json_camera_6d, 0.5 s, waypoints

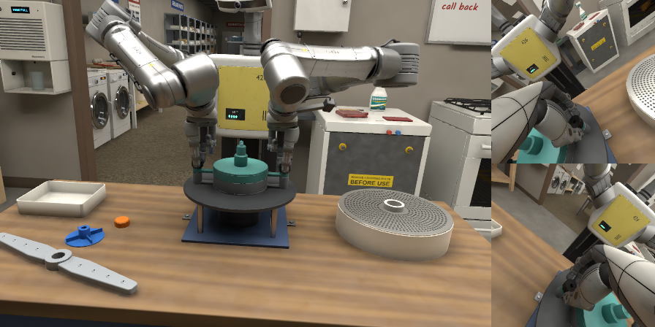R -116 -10 880, -3 95 31, 2 -31 95, 22, tips 15 30 135, 26 68 136, 7 68 136, -11 44 71. L 93 3 870, -3 95 31, -2 31 -95, 21, tips 15 -30 134, 26 -68 136, 7 -68 136, -11 -44 71. Base. Camera 1245, 4 -95 -31
{"right": {"position": [-0.116, -0.010, 0.880], "rotation": [-0.999, -0.034, 0.013, 0.022, -0.313, 0.950], "gripper": 0.022, "thumb": [0.015, 0.030, 0.135], "index": [0.026, 0.068, 0.136], "middle": [0.007, 0.068, 0.136], "ring": [-0.011, 0.044, 0.071]}, "left": {"position": [0.093, 0.003, 0.870], "rotation": [0.999, 0.031, -0.012, -0.022, 0.312, -0.950], "gripper": 0.021, "thumb": [0.015, -0.030, 0.134], "index": [0.026, -0.068, 0.136], "middle": [0.007, -0.068, 0.136], "ring": [-0.011, -0.044, 0.071]}, "base": [0.000, 0.000, 0.000]}

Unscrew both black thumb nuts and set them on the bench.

{"right": {"position": [-0.115, -0.010, 0.879], "rotation": [-0.629, 0.226, -0.744, -0.777, -0.222, 0.589], "gripper": 0.004, "thumb": [0.017, 0.051, 0.128], "index": [0.024, 0.054, 0.131], "middle": [0.006, 0.057, 0.131], "ring": [-0.011, 0.044, 0.066]}, "left": {"position": [0.094, 0.002, 0.870], "rotation": [0.626, -0.224, 0.747, 0.779, 0.222, -0.587], "gripper": 0.003, "thumb": [0.017, -0.053, 0.127], "index": [0.024, -0.054, 0.131], "middle": [0.006, -0.058, 0.131], "ring": [-0.010, -0.044, 0.067]}, "base": [-0.001, 0.001, 0.000]}
